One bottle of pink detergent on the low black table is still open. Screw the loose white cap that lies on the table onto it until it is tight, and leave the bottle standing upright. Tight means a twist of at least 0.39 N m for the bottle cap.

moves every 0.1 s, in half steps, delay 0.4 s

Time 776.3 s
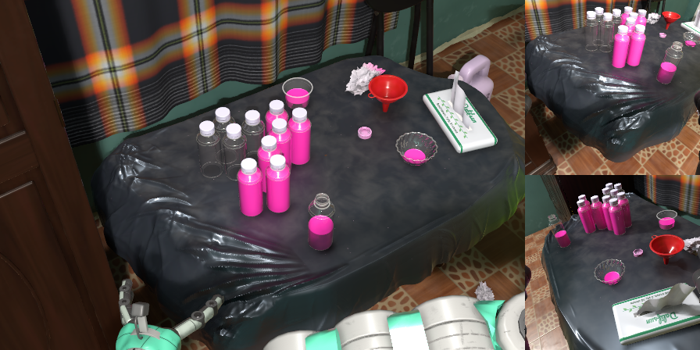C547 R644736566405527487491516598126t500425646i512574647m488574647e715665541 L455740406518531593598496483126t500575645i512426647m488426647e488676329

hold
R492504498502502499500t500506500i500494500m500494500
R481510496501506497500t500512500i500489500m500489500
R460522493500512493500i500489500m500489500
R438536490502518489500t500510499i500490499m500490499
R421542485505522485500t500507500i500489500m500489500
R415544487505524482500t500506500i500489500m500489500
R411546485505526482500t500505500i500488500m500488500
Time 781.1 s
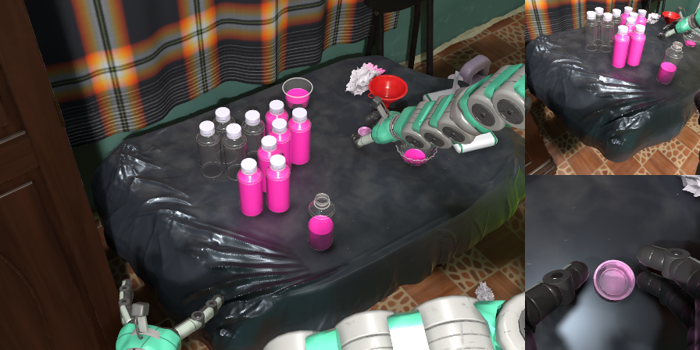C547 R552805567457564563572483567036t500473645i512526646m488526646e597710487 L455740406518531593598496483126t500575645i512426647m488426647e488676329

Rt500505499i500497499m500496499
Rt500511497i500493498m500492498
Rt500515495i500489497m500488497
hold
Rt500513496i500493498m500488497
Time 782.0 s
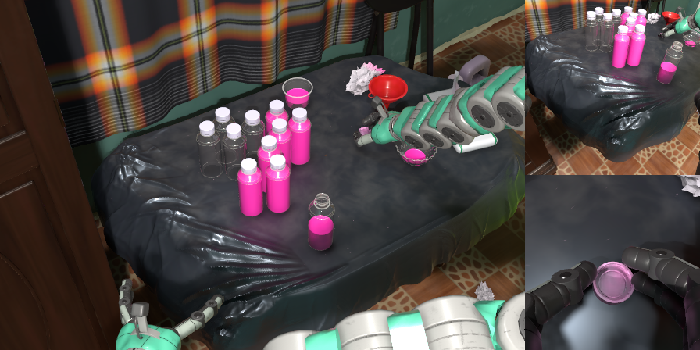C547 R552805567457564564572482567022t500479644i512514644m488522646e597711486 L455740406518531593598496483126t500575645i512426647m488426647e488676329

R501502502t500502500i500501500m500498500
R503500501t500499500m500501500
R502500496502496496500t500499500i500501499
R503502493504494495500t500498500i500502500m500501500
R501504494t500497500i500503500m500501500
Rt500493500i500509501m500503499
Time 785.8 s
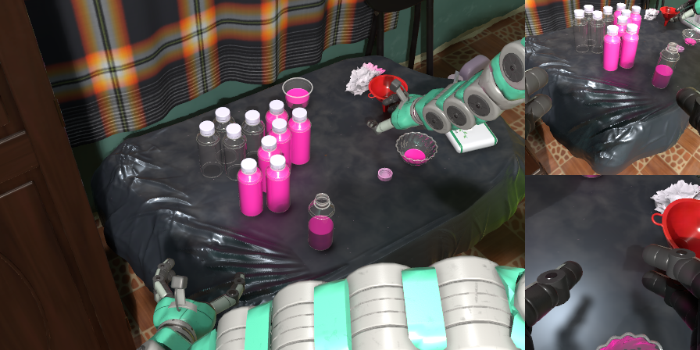C547 R560782556456564563569479569048t500467645i512531647m488532646e607684483 L468743419516534593599499483098t500560646i512444647m488444647e491668340

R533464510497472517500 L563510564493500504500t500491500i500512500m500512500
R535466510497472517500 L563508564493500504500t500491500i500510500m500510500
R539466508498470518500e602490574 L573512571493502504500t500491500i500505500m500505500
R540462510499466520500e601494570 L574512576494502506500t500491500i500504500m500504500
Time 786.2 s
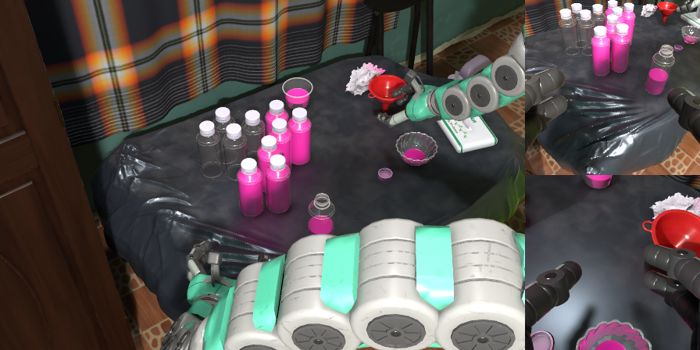C547 R565775555447562558563483576048t500467645i512532647m488532646e623675498 L480745430515537592599502483078t500552646i512457647m488457647e496663352

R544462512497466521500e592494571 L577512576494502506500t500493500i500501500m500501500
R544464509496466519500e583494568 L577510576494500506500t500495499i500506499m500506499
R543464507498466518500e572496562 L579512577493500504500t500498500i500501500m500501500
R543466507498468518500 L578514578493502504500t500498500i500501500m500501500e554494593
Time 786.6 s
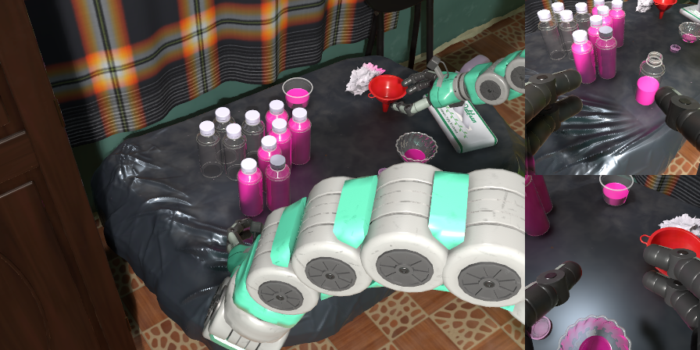C547 R571767556430555546549490587048t500467645i512532647m488532646e643671513 L494747444513541590599505484056t500542646i512469647m488469647e503659367

R542468509496470519500 L577514576494502506500t500490498i500505499m500505499e556496592
R538474506497472517500 L578514575494500506500t500496500i500499500m500499500e560498587
R527482504499480513500 L579514577494500506500
R516490502498488508500 L578512578494500506500
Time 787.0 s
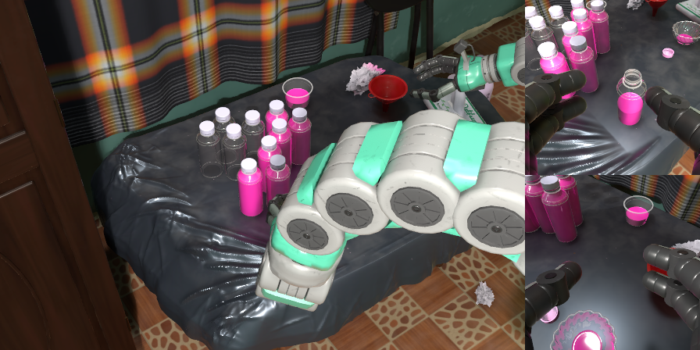C547 R580759557415545527528496596048t500467645i512532647m488532646e661669526 L511750461511545589598509483045t500534646i512472646m488472646e512657385

L578512575494500506500
R500498500 L578512575494500506500
L577512576494500506500
L575516573493500504500
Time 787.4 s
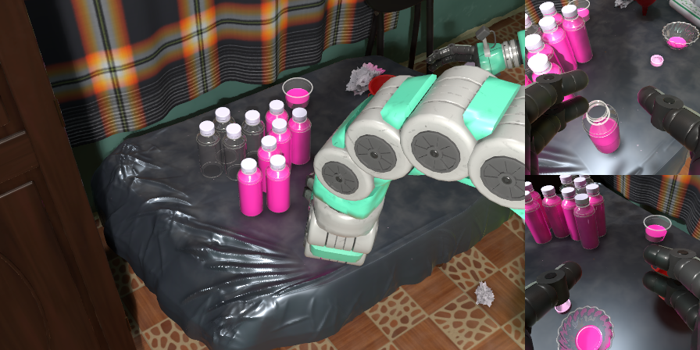C547 R587753558407536510510500599048t500467645i512532647m488532646e670670535 L528753477509549587598513483040t500529645i512473646m488473646e525657405

L567522569495500503500
L557530565496498505500
L546540558496498505500
L532554553
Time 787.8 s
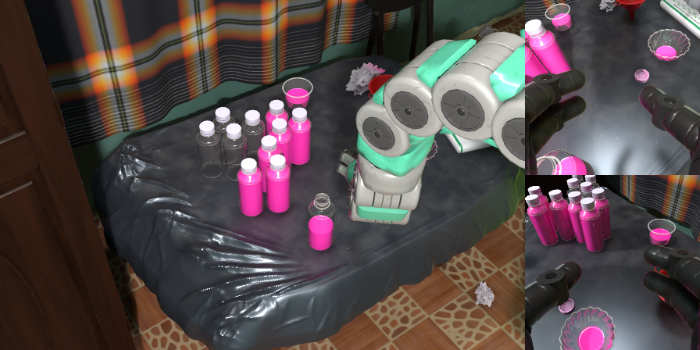C547 R587752558406534507508500600048t500467645i512532647m488532646e671670536 L545756494507553585597516482042t500530646i512471647m488471647e541657422

L517564544497498502500
L508570538
L503576537
L500576536499498503500
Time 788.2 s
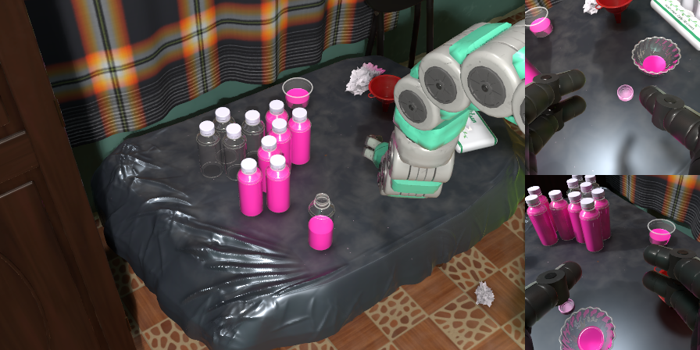C547 R587752558406534507508500600048t500467645i512532647m488532646e671670536 L558762508505556583596518481042t500530646i512471647m488471647e555661437

L500578533
L499576534
L499576532498498501500
L499566527
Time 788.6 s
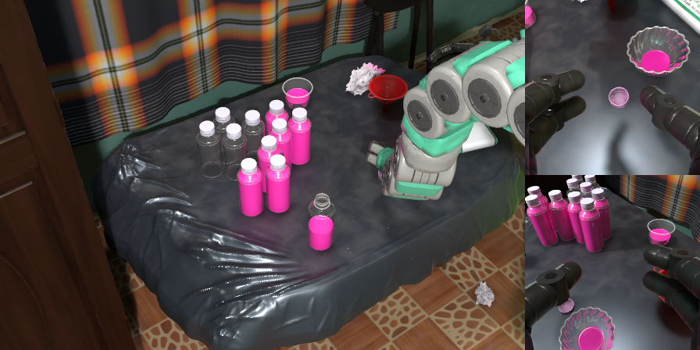C547 R587752558406534507508500600048t500467645i512532647m488532646e671670536 L560777518505558582596518481042t500530646i512471647m488471647e560676445

L499548520
L498526511501496502500
L496512505
hold
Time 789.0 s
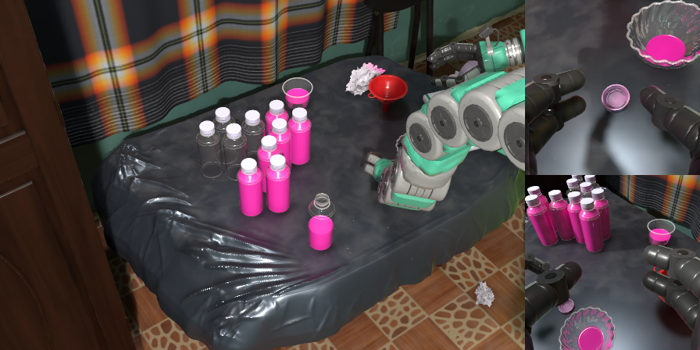C547 R587752558406534507508500600048t500467645i512532647m488532646e671670536 L561794525505559581596519481042t500530646i512471647m488471647e564693450

hold
L500502500
L499506503
L500510507
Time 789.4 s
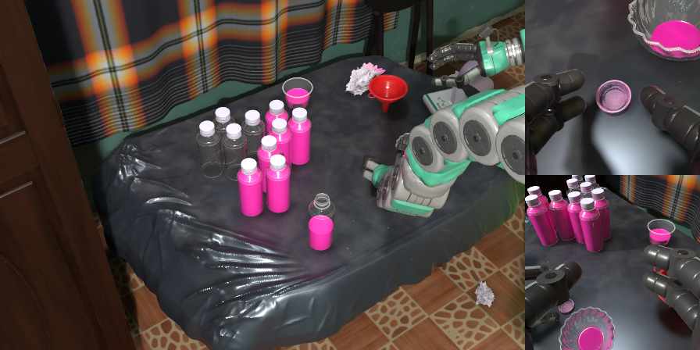C547 R587752558406534507508500600048t500467645i512532647m488532646e671670536 L561801528503559581596519482042t500530646i512471647m488471647e566700451

L501512509e494516499
L501514509e494516499
L500514507e500516500
L500512507
